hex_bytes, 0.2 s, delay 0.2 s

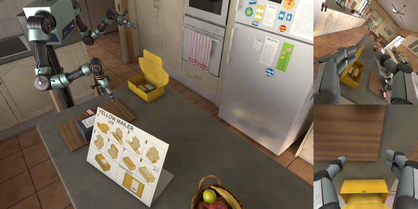R -352 846 1157, 10 99 8, -65 1 76, 87, tips 0 -53 146, 12 51 147, -12 51 147. L -202 550 1593, 69 11 -72, -53 -60 -60, 42, tips 0 30 145, 12 -29 147, -12 -29 146. Base. Camera 942, -3 63 78, 100 4 0

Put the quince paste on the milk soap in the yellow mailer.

94F8277F37FB8177E84EB8008008008008008008008008007FE804803800800800AA7800800800800800800800800800800800800
